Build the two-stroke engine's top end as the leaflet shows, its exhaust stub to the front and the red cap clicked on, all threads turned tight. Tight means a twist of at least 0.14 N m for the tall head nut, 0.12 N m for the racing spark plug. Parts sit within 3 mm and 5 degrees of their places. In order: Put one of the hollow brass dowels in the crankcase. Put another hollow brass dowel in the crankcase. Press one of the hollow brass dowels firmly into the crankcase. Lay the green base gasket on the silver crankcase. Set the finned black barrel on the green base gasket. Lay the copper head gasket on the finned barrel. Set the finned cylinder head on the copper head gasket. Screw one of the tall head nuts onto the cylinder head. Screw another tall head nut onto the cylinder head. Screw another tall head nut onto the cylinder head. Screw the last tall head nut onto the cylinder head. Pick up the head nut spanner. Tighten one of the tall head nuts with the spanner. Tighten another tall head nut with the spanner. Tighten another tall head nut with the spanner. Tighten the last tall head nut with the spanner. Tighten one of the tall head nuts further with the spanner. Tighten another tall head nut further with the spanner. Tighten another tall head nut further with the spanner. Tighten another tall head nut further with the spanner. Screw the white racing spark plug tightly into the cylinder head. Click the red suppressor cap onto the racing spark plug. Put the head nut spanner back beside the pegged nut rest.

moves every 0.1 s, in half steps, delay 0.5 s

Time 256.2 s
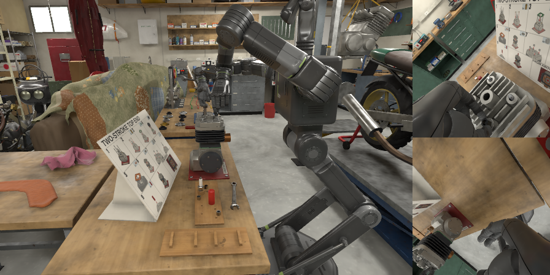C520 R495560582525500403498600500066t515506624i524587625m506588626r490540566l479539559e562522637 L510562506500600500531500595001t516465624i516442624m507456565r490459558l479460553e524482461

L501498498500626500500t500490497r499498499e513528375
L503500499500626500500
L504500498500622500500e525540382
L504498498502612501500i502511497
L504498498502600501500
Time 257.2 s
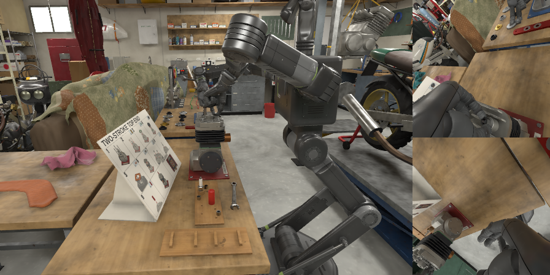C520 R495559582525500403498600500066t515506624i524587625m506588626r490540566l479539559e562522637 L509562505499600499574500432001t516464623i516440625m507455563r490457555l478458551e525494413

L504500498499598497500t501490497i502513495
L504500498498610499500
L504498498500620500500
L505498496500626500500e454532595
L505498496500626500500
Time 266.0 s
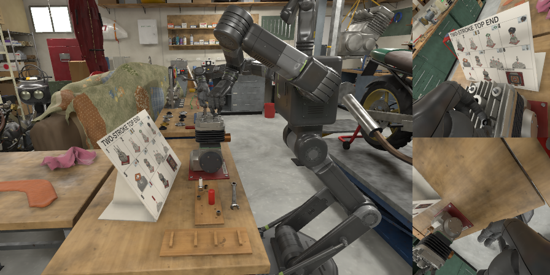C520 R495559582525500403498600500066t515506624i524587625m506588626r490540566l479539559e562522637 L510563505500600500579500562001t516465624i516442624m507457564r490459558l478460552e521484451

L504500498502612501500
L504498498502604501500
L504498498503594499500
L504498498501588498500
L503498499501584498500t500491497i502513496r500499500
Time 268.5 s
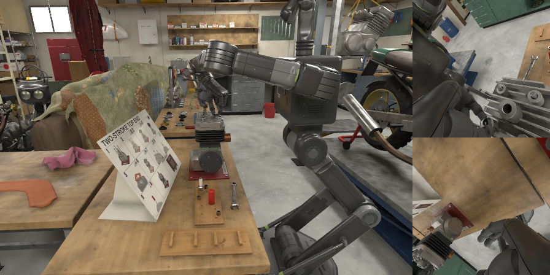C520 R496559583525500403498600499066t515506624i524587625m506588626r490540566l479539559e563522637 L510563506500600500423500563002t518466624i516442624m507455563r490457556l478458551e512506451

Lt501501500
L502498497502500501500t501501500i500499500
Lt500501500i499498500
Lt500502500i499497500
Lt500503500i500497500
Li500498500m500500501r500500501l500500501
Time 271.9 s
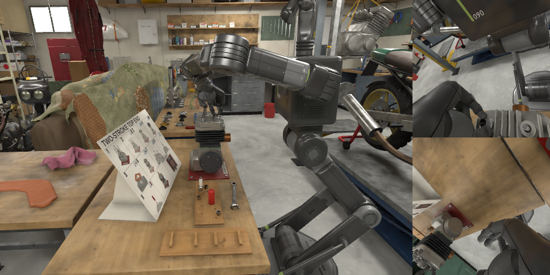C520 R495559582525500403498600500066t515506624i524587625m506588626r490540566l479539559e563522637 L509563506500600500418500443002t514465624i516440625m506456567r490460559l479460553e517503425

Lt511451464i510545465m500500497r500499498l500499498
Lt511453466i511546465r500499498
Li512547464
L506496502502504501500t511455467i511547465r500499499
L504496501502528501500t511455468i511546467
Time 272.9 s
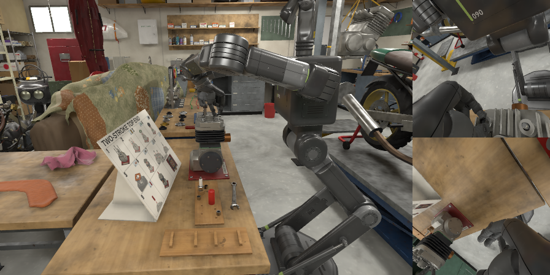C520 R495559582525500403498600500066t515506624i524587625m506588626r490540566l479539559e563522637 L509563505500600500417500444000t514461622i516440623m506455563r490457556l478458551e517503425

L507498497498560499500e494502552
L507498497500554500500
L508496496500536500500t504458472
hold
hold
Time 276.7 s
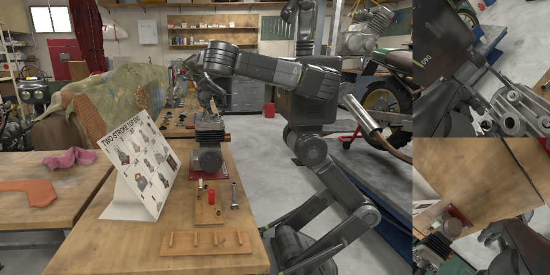C520 R495560582525500403498600500066t515506624i524587625m506588626r490540566l479539559e562522637 L510563506500600500403500522017t515476624i515431625m507457574r490459565l479460559e512507444

Lt500499500i500502500m499500500r500500501l501500500
L503498499t500496499i500503499r500500501
Lt503475489i504524488m500500498r500500499l500500499
Lt506456472i509541471m500500497r500500497l500500497
Lt508452466i511544465m500500497
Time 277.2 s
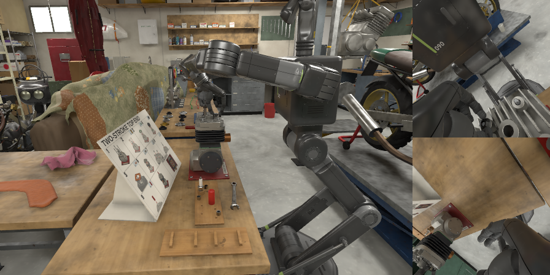C520 R495559582525500403498600500066t515506624i524587625m506588626r490540566l479539559e562522637 L509563505500600500400500499004t516467623i516440624m507457574r490459566l478461559e513506439

Lt508452466i511544465m500500497r500500497l501499497
Lm500500497r500500497
Lt507454467i511546464m500500497l501499498
Lt507455468m500500497r500500497l500500498
hold
Lt507456469i511546465m500500497r500499497l500500498
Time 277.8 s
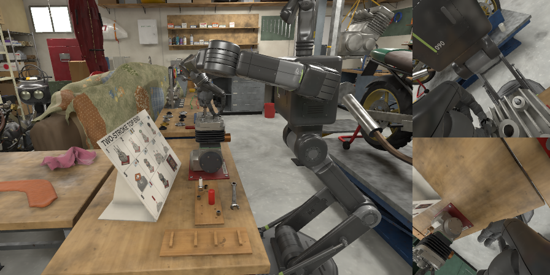C520 R495560582525500403498600500066t515506624i524587625m506588626r490540566l479539559e563522637 L509563506500600500400500499000t516463622i516443623m506457571r490460563l479461557e513506439

L507496497500512500500
L507496497500534500500
L507496500500552500500t507457470i511545466m500499498r499499499l500499499e497498544
L507496500500558500500
L507496497500558500500
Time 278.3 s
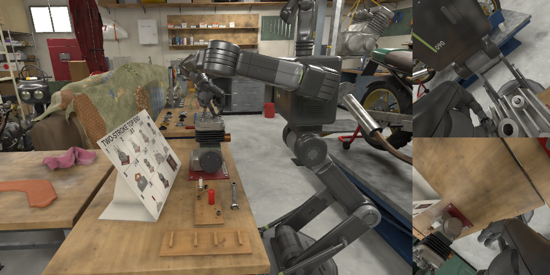C520 R495560582525500403498600500066t515506624i524587625m506588626r490540566l479539559e563522637 L509563506500600500400500498000t516462622i516441623m506457567r491460559l479460553e513506439

L507496497500556500500t505457471i511545467m500499499r500499499l500499499
L505496496500554500500e502494533
L505496496500550500500
L506496495499538502500
hold
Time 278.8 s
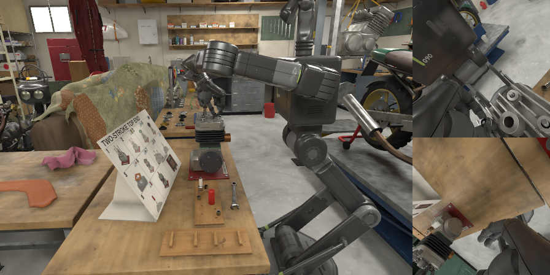C520 R495560582525500403498600500066t515506624i524587625m506588626r490540566l479539559e563522637 L509563506500600500403500525000t517462622i516442623m506456563r490458557l479459551e512507445

L505496496500508500500
hold
Lt501457471
Lt500466481i508537478
Lt499487495i502514495
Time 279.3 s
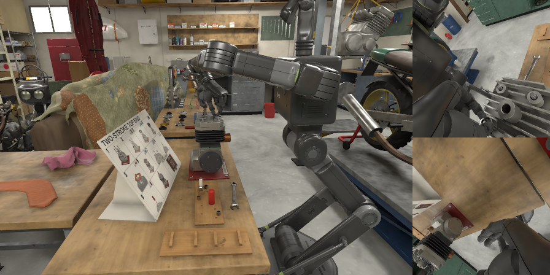C520 R495559582525500403498600500066t515506624i524587625m506588626r490540566l479539559e563522637 L509563506500600500420500560000t520462622i516442623m506455562r490457556l478458550e512506451

Lt500501500i500499500
L503498495i500498500
Lt500500499i500497500
L502498497t500500499i500497500
Lt500501499
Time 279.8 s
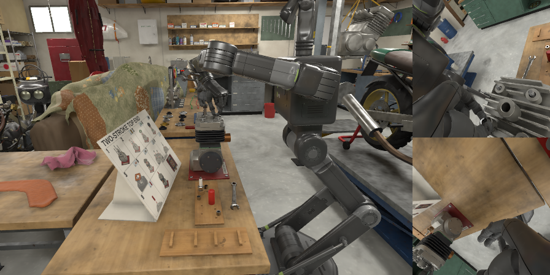C520 R495560582525500403498600500066t515506624i524587625m506588626r490540566l479539559e563522637 L509563506500600500422500563000t520463622i516442623m506455562r490457556l478458550e512506452

Lt500500499i499500500
Li500502500
Li500503500
hold
hold
Lt499505500i500495500m500500502r500501502l500501501
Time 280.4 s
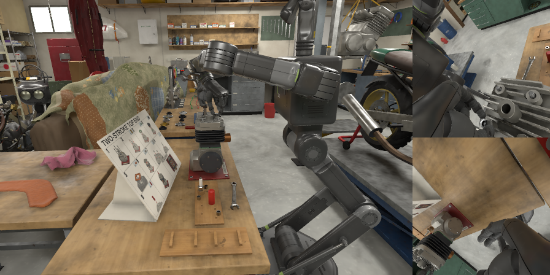C520 R495559582525500403498600500066t515506624i524587625m506588626r490540566l479539559e563522637 L510563506500600500422500563006t520467622i516438624m506455562r490457556l478458550e512506452

Lt496509501i499493501m500500504r500503503l501502505
Lt495508502i499492501m500501508r500502506l500501504
Lm500501505r500501504l501502504
Li500497501m500503505r500500503l500501504
Lt499501501m500501504r500500502l501501504
L502498497500494500500t499498500i500502500m500500505r500500504
L502498497500462500500t500495501i500506500m500499503
L502498497500426500500t500495500l500500501e499500466
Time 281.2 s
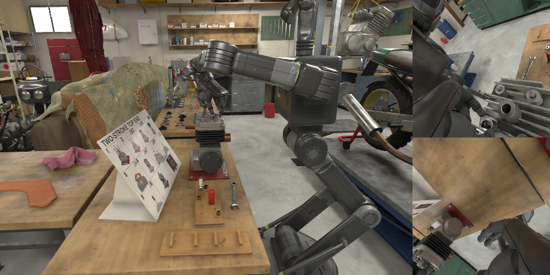C520 R495560582525500403498600500066t515506624i524587625m506588626r490540566l479539559e562522637 L510563506500600500422500563015t517474623i515433625m506455567r490460560l478460554e512506452

L501498496500404500500t500496500i500504500
L502498497500398500500t501489497i502511497m500500499r500500499l500500499e506496431
L502498497502398501500t500499500i500501500m500499500r500500501l500499500
L503498499502396501500t501494498i501507498m500500499r500500499l500500499e516490416
L503498499502396501500t500503501i499495501m500500501r500500501l500500501
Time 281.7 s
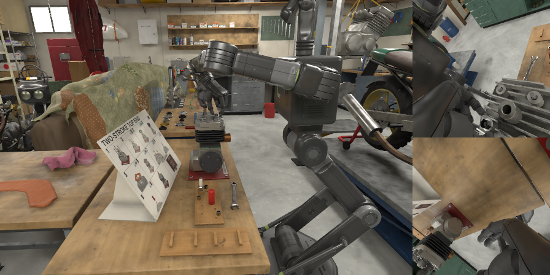C520 R495560582525500403498600500066t515506624i524587625m506588626r490540566l479539559e562522637 L510563506500600500418500557015t515474624i515432625m507457574r490460565l479461559e512507451

L501496498500404500500i499497501e527478422
L502496497501434498500t502482494i503518493m500500499r500499499l501500499
Lt505460479i508539478m500500497r500500497l501500497
Lt508451465i512547462m500500497r500500497
Lt508454469i511544467m500500497r500500497l501500497
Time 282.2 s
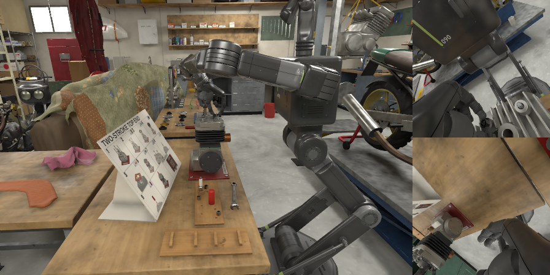C520 R495559582525500403498600500066t515506624i524587625m506588626r490540566l479539559e563522637 L510563506499600500402499479005t515468624i516440625m507456574r490460566l479461559e513506434

Lt506460476i509539474m500500497r500500497
Lt504468483i507535480m500500497r500500497l500500498
Lt505464479i508538476m500500497r500500497l500500498
L503498499500504500500t504469484i507533482m500500497l500500498
L503498499500524500500t503475489i505526488m500500497r500499497l500499498
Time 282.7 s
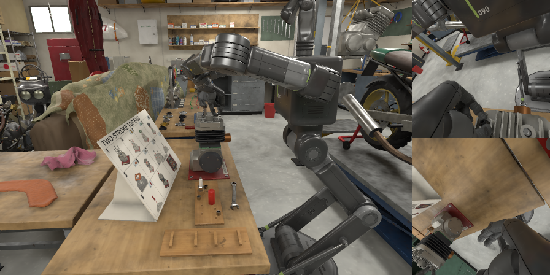C520 R495560582525500403498600500066t515506624i524587625m506588626r490540566l479539559e563522637 L510563506500600500422500437000t516463623i516443624m507457572r490460563l479461557e517503423

L503498499500546500500t504472487i506529485m500500497l500499498e485510540
L503500499499560502500t504469484i507532482m500500497
L501500498499564502500t501475488i505526487r499499498l500499499
L502498497500564500500t499480492i504520491m500499498l500499499e485508558
L501498498500564500500t499477490i504524489r499499499l500499499
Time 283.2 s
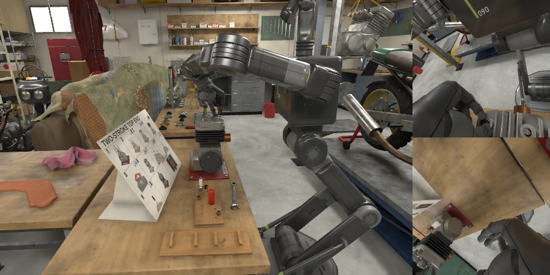C520 R495560582525500403498600500066t515506624i524587625m506588626r490540566l479539559e563522637 L510563506500600500422500438000t516463623i516442624m507456567r491460559l479461554e517503423

L499498504502564501500t500473487i505525486r500498500
L501498506502564501500t500471485i506528484l500499500e492502558
L502496508502564501500t501470483i505528481r500499500
L502496508500560500500t500473484
L502496508500542500500t499476486i506527483
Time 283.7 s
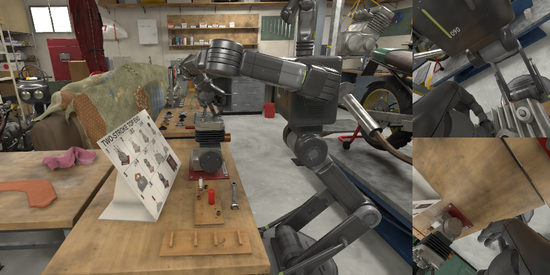C520 R495559582525500403498600500066t515506624i524587625m506588626r490540566l479539559e562522637 L510563505500600499403500477000t518462622i517445623m507456563r490459556l478459551e514506433

Lt493504503i499498501m499501512r500503510l501503508
Lt495491498i502511496m499501509r500502507l501503506
Lt497480490i505523488m500500503r500500502l501501502
Lt494501501i500502500m500500503r500500502l500500502
Lt493504502i499500500m500500502r500500502l500500502
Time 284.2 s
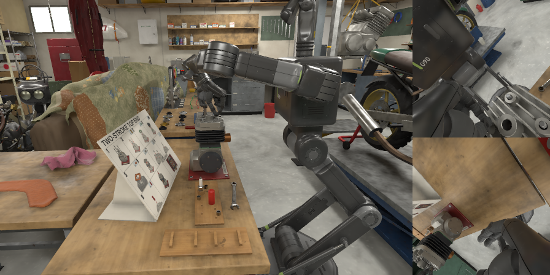C520 R495559582525500403498600500066t515506624i524587625m506588626r490540566l479539559e562523637 L510563504500600500404500529000t522454620i517448623m507455562r490457556l478458551e512507445

Lt493512503i500494501r500501503l500500502
Lt493519503i499488501m500500502r500500502l500500502
Lt493519502i499487501
Lt493515500r500500501
Lt497506500
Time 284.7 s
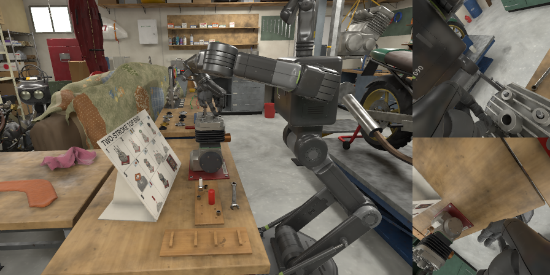C520 R495559582525500403498600500066t515506624i524587625m506588626r490540566l479539559e563523637 L509563505500600499407501537000t523454621i516445624m506457572r490459563l479461557e512507447

Lt500501500
hold
hold
hold
L503498499
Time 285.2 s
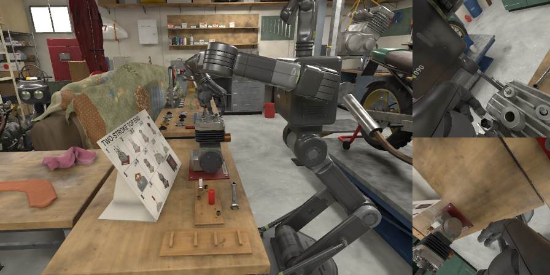C520 R495560583525500403498600499066t515506624i524587625m506588626r490540566l479539559e563523637 L510563506500600500407500537018t515477624i515431625m506457574r490460566l478461560e512507447

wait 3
L502498497502456501500t500494500i500505500e502494472
L501498498502410501500
L501498496500378500500t500498500i500503500e513488410
L501500496500374500500t501488497i501512497m500500499r500500499l501500499
L501498498500374500500t500499500i500502500m500499500r500501500l501500500e531478398
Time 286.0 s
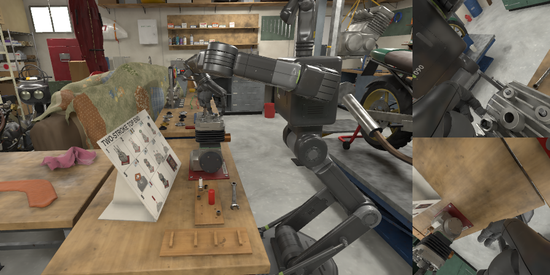C520 R495559582525500403498600500066t515506624i524587625m506588626r490540566l479539559e563523637 L510563506500600500407500537018t515476624i515430626m506457574r490460566l478461560e512507447

L503496499503382499500t500491498i501509498m500500499r500500499l500500499e537470407
L501496498503420499500t502476490i504525489m500500497r500500498l500500498
L501496498t506456474i509542472r500500497l500500497
Lt509452466i510546463m500500497r500500497
Li509544464m500500497r500500497l501499498
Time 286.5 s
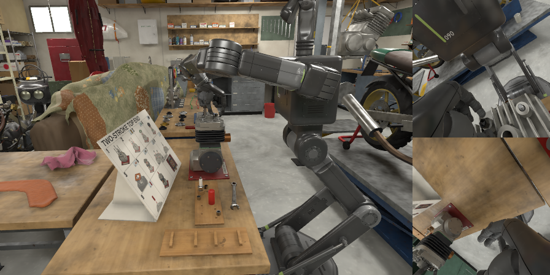C520 R495560582525500403498600500066t515506624i524587625m506588626r490540566l479539559e562522637 L509563506499600499404499472008t515469624i516437625m506457574r490460566l478461560e514506433

Lm500500497r500500497l501499498
Lm500500497r500500497l501499498
L503496502500500500500t509458470i511544466m500500497r500500497l500500498
L503496502500504500500t508460472i510544468m500500497l500500498
L503496502500522500500t509461474i510542471m500500497r500499498l500500498
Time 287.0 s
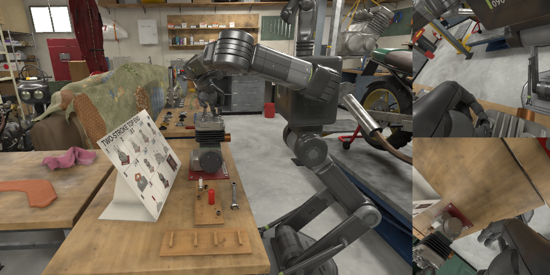C520 R495559582525500403498600500066t515506624i524587625m506588626r490540566l479539559e563522637 L509563506500600500434500425000t514462622i517444623m506456571r490460563l479461557e519501420

L503496502502546501500t508462476i509541473
L503496502500564500500t507463477i509540474m500499498r500499499l500499499e477518552
L503496502500566500500t506465479i509539476r499499499l500499499
L505496503500546500500t504466481i509538477
Lt501467482i508537478r500499499l500499499
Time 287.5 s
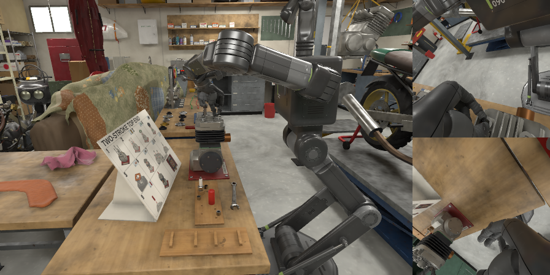C520 R495559582525500403498600500066t515506624i524587625m506588626r490540566l479539559e563522637 L509563505500600500433500425000t515460622i517443623m507456566r490460559l479460553e519502420

Lt499468482i508535479r500498499
Lt498468483i507533481
L504498498t498469484i507532483
L504498498500508500500t497470485
L504498498499522502500i507531483
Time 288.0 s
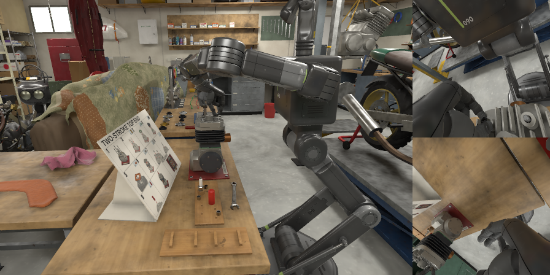C520 R495560582525500403498600500066t515506624i524587625m506588626r490540566l479539559e563522637 L509563506500600500409500458000t521461622i516442624m507455563r490459557l479459552e515506429

L504498498499534502500t496471486i506530484e493500532
L504498498500538500500t496473487i506528485
L504498498500530500500t495474488i505527486
L504498498500518500500
hold
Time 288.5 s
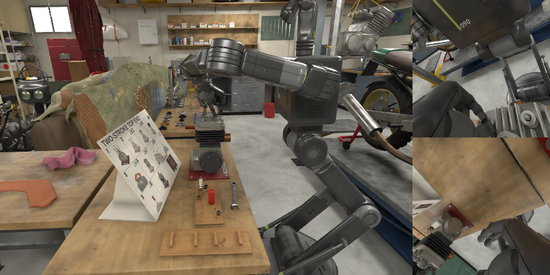C520 R495559582525500403498600500066t515506624i524587625m506588626r490540566l479539559e563522637 L509563506500600500408500460000t521463623i516442624m507455563r490457556l478458551e514506430

hold
Lt495473487
Lt496479491i504522490
Lt499493498i501508498
Lt501500500i501500500
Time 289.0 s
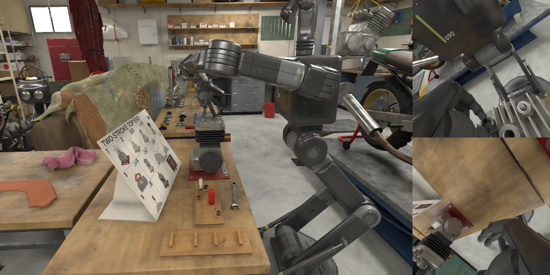C520 R495560582525500403498600500066t515506624i524587625m506588626r490540566l479539559e563522637 L509563506500600500401500483000t520464623i516442624m507455563r490457556l478458551e513506435

Lt500501500i500499500
L501500498t499501500i500498500
Lt499501500i500498500
Lt499506500i500494500m500500502r500501501l500501501
Lt497511500i500491500m500500504r500501502
Lt496508500i499493500m500501504r500502506l501502505
Lm500501508r500501504l500501503
Li499498500r500501507l501501505
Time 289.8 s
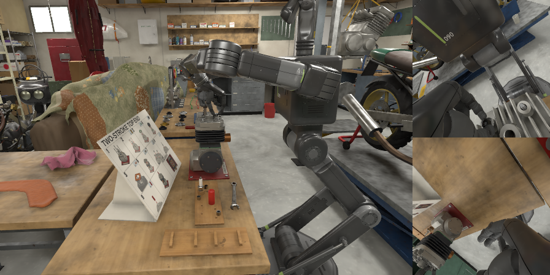C520 R495559582525500403498600500066t515506624i524587625m506588626r490540566l479539559e563522637 L510563506500600500401500484005t520467624i516440625m507455563r490457556l478458551e513506436

Lm500500505l500501504
Lr500501503l501501504
Lr500500501l500500502
Lt499500500m500500501r500500501
hold
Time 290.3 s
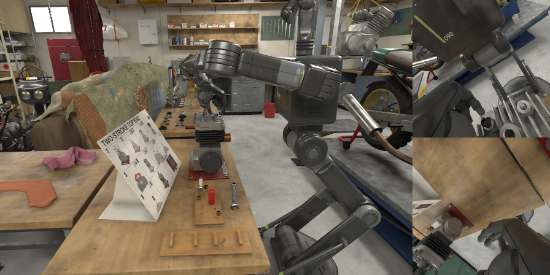C520 R495560582525500403498600500066t515506624i524587625m506588626r490540566l479539559e562522637 L509563506500600500401500484018t516476624i515431625m507457570r490459561l478460555e513507436

hold
L502474497t500496500i500503500
L502446497e509470501
L501414488t500499500i500501500e514456497
L498408474t501488497i502512497m500500499r500500499l501500499e518454488
L490438437t500499500i500501500m499500500r499500500l501500500e518476456
L482484403t501492498i501507498r500500499e517502429
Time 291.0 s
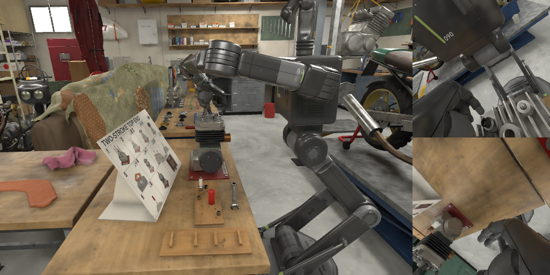C520 R495560582525500403498600500066t515506624i524587625m506588626r490540566l479539559e562522637 L509563506500600500401500484019t515477624i515430625m507457574r490460566l478461559e513507436

L478522380t502481493i503518493m500500497r500500497l500500498e518520413
L478538380t500499500i500501500m501500500r501500500l500501500e520526417
L478544383t499511503i498490503m500500501r500500501l500500501e525524420
L480546384i497487504r500500502e528528424
L481554390e529532430
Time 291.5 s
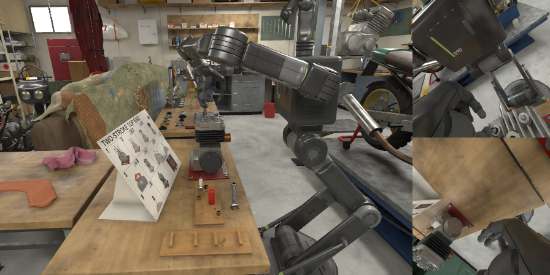C520 R496559582525500403498600500066t515506624i524587625m506588626r490540566l479539559e563522637 L508547499499600500401499484007t515469623i516437624m506457574r490460566l479461559e516499432

L481566397e523540441
L483582411e517546454
L486598428e510546464
L492612451e504550481
L496618471e495556494
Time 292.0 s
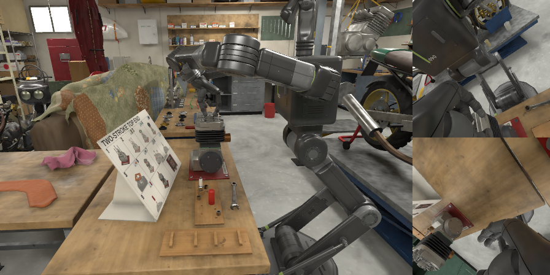C520 R495559582525500403498600500066t515506624i524587625m506588626r490540566l479539559e562522637 L502556472500600500401500484011t515471624i515435625m506457574r490460566l479461560e522504412

L500624486500500500500e492558502
L502624494e489558509
L503620499e486554517
L503614499
L503590499
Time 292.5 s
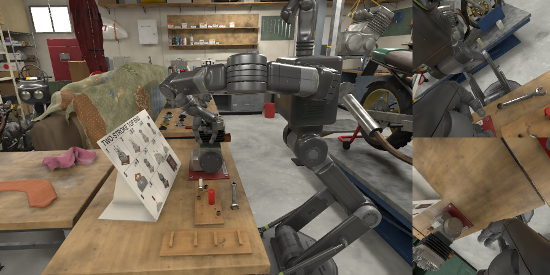C520 R495559582525500403498600500066t515506624i524587625m506588626r490540566l479539559e562522637 L499579454500600500401500484013t515473624i515434625m506457574r490460566l479461560e526515401

L501566498
L501534498
hold
hold
L501498498
